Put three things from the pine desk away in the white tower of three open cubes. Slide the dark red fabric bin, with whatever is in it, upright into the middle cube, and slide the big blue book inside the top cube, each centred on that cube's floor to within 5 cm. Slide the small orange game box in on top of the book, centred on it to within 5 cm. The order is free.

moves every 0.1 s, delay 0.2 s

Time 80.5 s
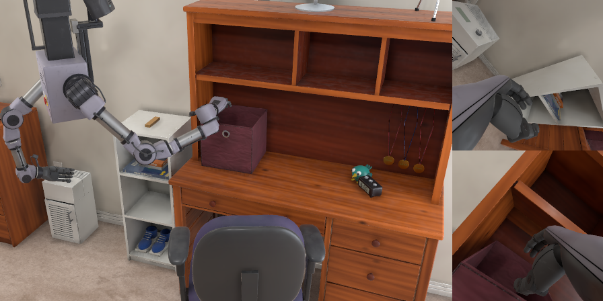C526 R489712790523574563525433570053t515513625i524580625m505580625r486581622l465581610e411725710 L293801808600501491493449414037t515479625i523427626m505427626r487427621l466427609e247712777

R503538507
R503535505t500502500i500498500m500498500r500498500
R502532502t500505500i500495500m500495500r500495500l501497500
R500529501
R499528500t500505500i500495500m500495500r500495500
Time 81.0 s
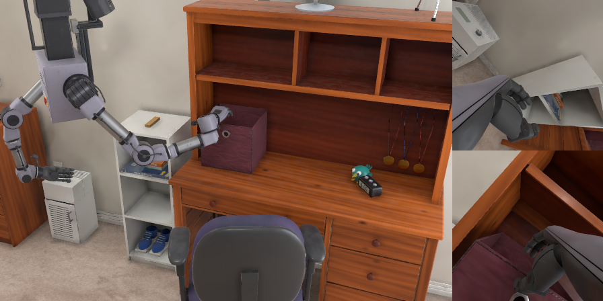C526 R491726793523575563525433570052t515513625i524580625m505580625r486580622l465581610e408728714 L293801808600501491493449414037t515479625i523427626m505427626r487427621l466427609e247712777

R500524500t500505500i500495500m500495500r500495500l501497500
R501514500i500495500m500495500r500495500
Rt500504500i500495500m500495500r500495500l501497500
R500502500t500505500i500495500m500495500r500495500l500502500
Rt500505500i500495500m500495500r500495500
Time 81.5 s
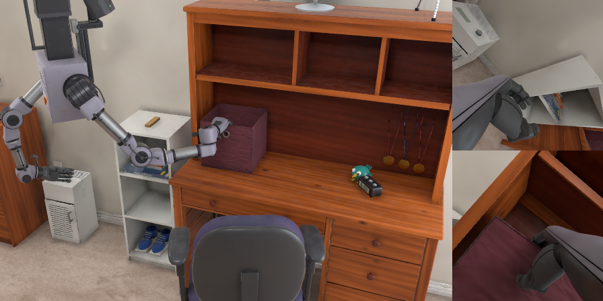C526 R491739793523574563525433570037t515520625i523572625m505572625r487572622l466577610e405730715 L293801808600501491493449414037t515479625i523427626m505427626r487427621l466427609e247712777

Rt500505500i500495500m500495500r500495500
Rt500500499i500500499m500495500r500495500l500501500
Ri500501500m500495500r500495500
Rm500495500r500495500l500501500
Rm500495500r500495500
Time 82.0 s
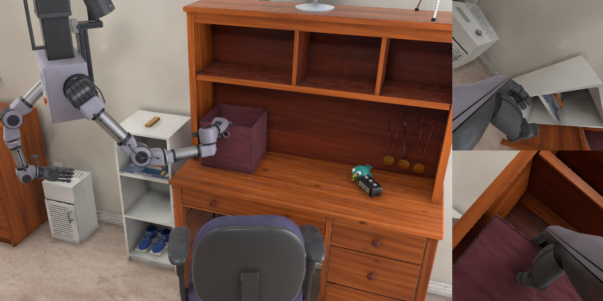C526 R491739793523575562525434570026t515524625i522567625m505564625r488565622l465579610e405730715 L293801808600501491493449414037t515479625i523427626m505427626r487427621l466427609e247712777

Rt500499500m500495500r500495500l500501500
Rm500495500r500495500
Rm500495500r500495500
Rm500495500r500500499l500501500
Rt500506499i500496499m500499499r500499499
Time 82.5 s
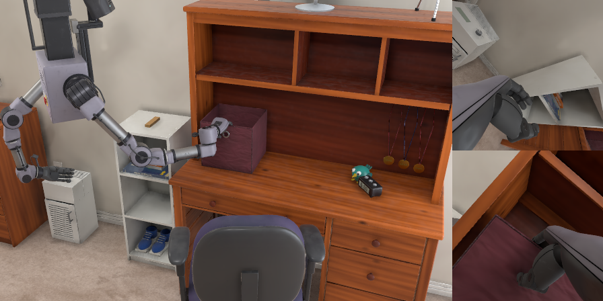C526 R491739793523575562525434570025t515523624i522568626m505556625r488557622l465581610e405730715 L293801808600501491493449414037t515479625i523427626m505427626r487427621l466427609e247712777

Rt501518496i499490498m500497498r500498499
Rt503529491i499485495m500495496r500497499
R500500500t503530489i499486495m500493496r500496499l500499500
Rt504530489m500493497r500496498
Ri499493499m500495499
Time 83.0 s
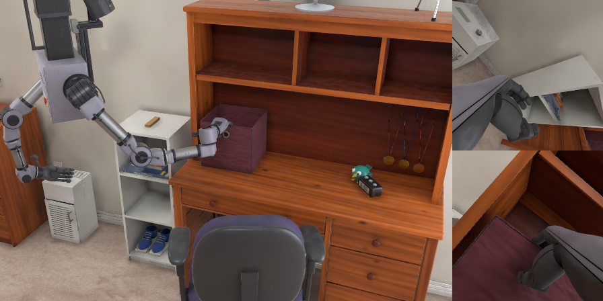C526 R491739793523575562525434571015t515527623i522562624m505551624r488556621l465582610e405730715 L293801808600501491493449414037t515479625i523427626m505427626r487427621l466427609e247712777

Rt504529489r500497499
Rt504531488i499493499m500494498
Ri499491498m500493498r500499500
hold
hold
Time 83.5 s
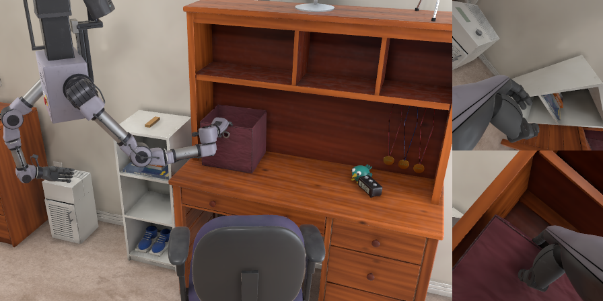C526 R491739792522576561526435571009t515529623i521558623m505549623r489552620l465581610e405730715 L293801808600501491493449414037t515479625i523427626m505427626r487427621l466427609e247712777

Rt504532488i499492498r500499500
hold
hold
hold
R500498502
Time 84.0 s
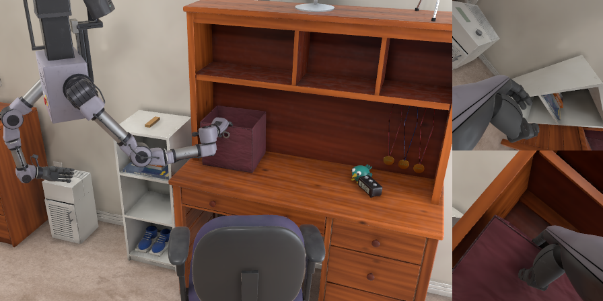C526 R491739792522576561526435571008t514530624i521556623m505548624r489552620l465581610e405730715 L293801808600501491493449414037t515479625i523427626m505427626r487427621l466427609e247712777

Rt504531487m500493496r500498500
R501497502t505533486i499491497m500490495
hold
hold
Ri500493499r500498499
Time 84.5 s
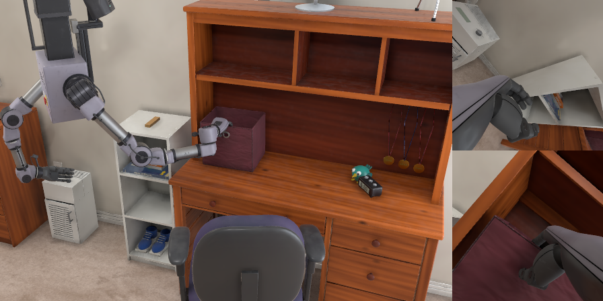C526 R491739793522576561526435571006t514531624i521555623m505548625r489551620l465581610e405730715 L293801808600501491493449414037t515479625i523427626m505427626r487427621l466427609e247712777

hold
R500498500
R500498500502500498500
R500497500
R500496500502500497500
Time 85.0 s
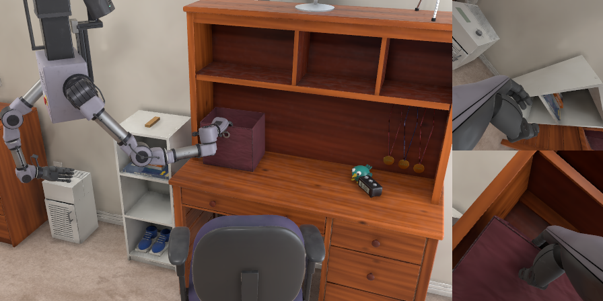C526 R491739793522576561526435571006t514530624i521555624m505547625r489550620l465581610e405730716 L293801808600501491493449414037t515479625i523427626m505427626r487427621l466427609e247712777

R500496499503500496500
R499495499503500495500
R499493499502500495500
R499491498502500494500
R500489497502500494500
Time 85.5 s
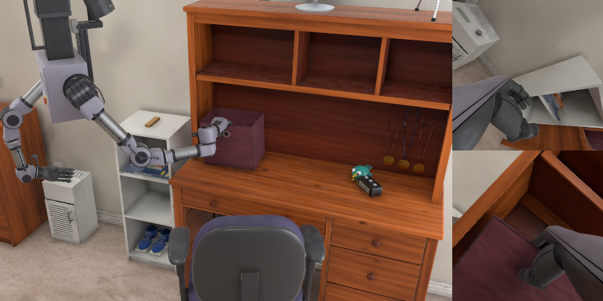C526 R491738793526574562523433570006t514530624i521555624m505547625r489550620l465581610e404731715 L293801808600501491493449414037t515479625i523427626m505427626r487427621l466427609e247712777

R500488497502500494500
R500486497502500493500t506534485r500499500
R499486495503500493500
R499486493503499494500
R497487490503499495500i500493497m500491495r500497499
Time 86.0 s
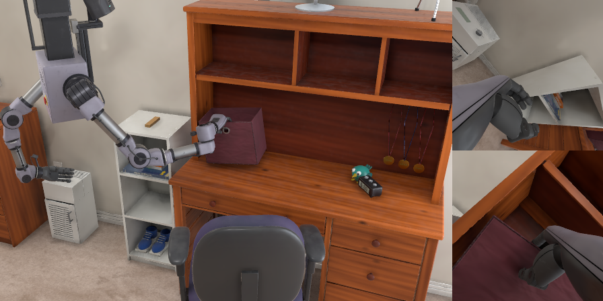C526 R491733792532572562517432571006t514530624i521555624m505547625r489551620l465581610e404731713 L293801808600501491493449414037t515479625i523427626m505427626r487427621l466427609e247712777

R496489486503500495500
R493491479i500495498
R490491471502500498500
R487493464
R485494459
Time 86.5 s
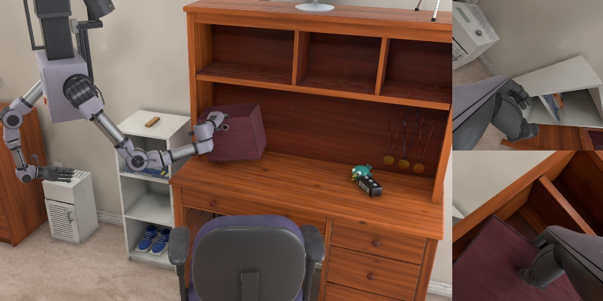C526 R489728785537569563512430570005t515530624i521553623m505547625r489551621l465581610e402732707 L293801808600501491493449414037t515479625i523427626m505427626r487427621l466427609e247712777

R483495455
R482496453501500499500
R481496452
R481496454502499499500
R478496459502497499500
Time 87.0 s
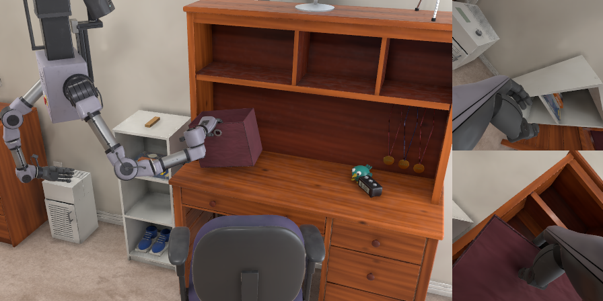C526 R480725762537569562512431571005t515530624i521554623m505547625r489551621l465581610e394730682 L293801808600501491493449414037t515479625i523427626m505427626r487427621l466427609e247712777

R476496466502495499500t505534485i500496499r500496498
R472496475502493499500
R468495484502491498500
R468495492502489498500
R471496497503489499500
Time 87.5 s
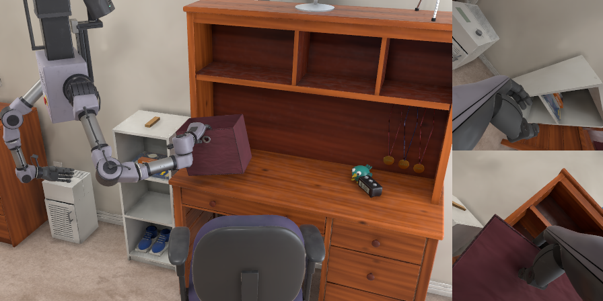C526 R467723742533570563507431572005t515530624i521555623m505547625r489551621l465581610e384717655 L293801808600501491493449414037t515479625i523427626m505427626r487427621l466427609e247712777

R477497501503491499500
R483497502502493499500
R491497502
hold
R500499500503499500500
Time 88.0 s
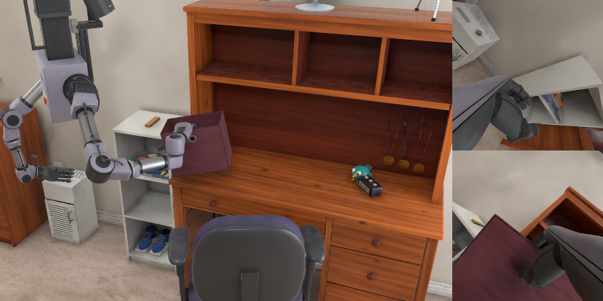C526 R452722741522570568494431573006t515530624i521555623m505547625r489551621l465581610e381708646 L293801808600501491493449414037t515479625i523427626m505427626r487427621l466427609e247712777

R500499500
hold
hold
hold
hold
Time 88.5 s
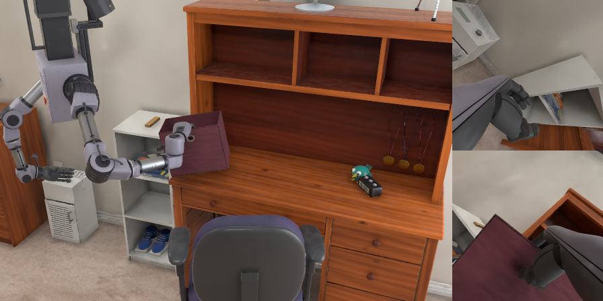C526 R451722741521570568494431572006t515530624i521555624m505547625r489551621l465581610e381708645 L293801808600501491493449414037t515479625i523427626m505427626r487427621l466427609e247712777

B499501500
R501498500503500499500 B493504500
Rt504534485m500490494r500497499 B484510500
Ri500496500 B475517500
B466523500
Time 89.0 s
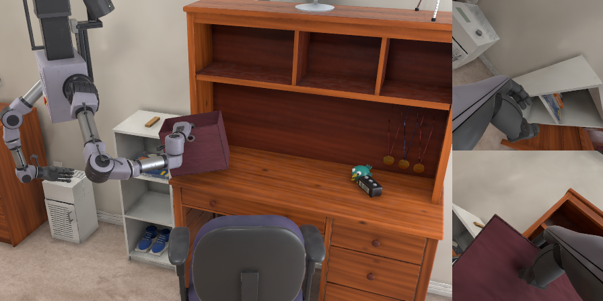C526 R450721741521570568494431572006t515530624i521555624m505547625r489551621l465581610e379708646 L292801808600501491493449414037t515479625i523427626m505427626r487427621l466427609e246712777

Ri500494499 B458527500
Ri500492497 B451531499
B448533499
B446535499
Rt504535484i500496499 B444536500
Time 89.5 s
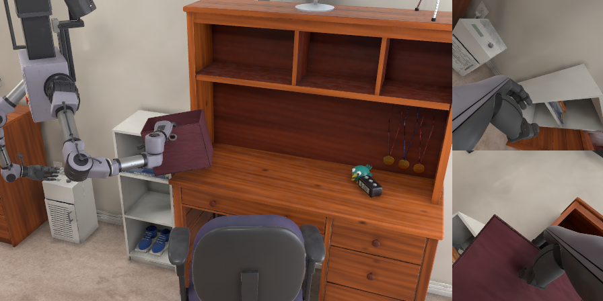C526 R427722744521570569494431572006t515530624i521556625m505547625r489551621l465581610e356708649 L269801812600501491493449414037t515479625i523427626m505427626r487427621l466427609e223712781

B445535500
B448534500
B452531499
B460526499
B467521500
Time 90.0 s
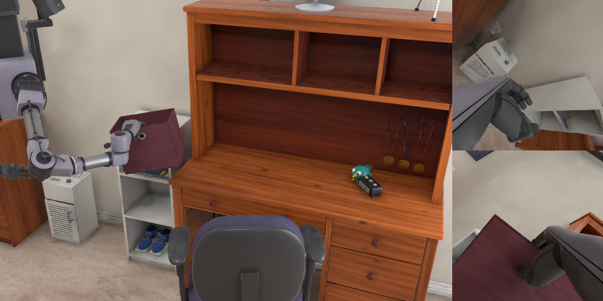C526 R392722748521570568494431572006t515531624i521556624m505547625r489551621l465581610e321708654 L234801816600501491493449414037t515479625i523427626m505427626r487427621l466427609e188712786

B475516500
B484511500
hold
hold
hold
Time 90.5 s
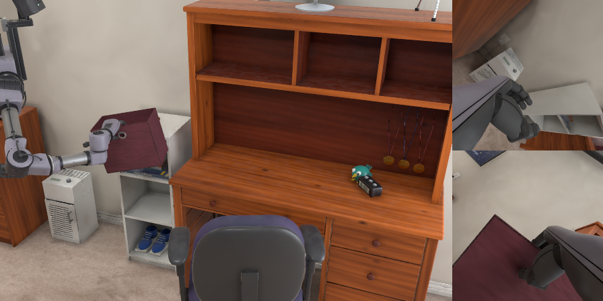C526 R372722751521570568494431572006t515530624i521556624m505547625r489551621l465581610e302708656 L214801819600501490492449414037t515479625i523427626m505427626r487427621l466427609e169712789

hold
hold
hold
hold
hold
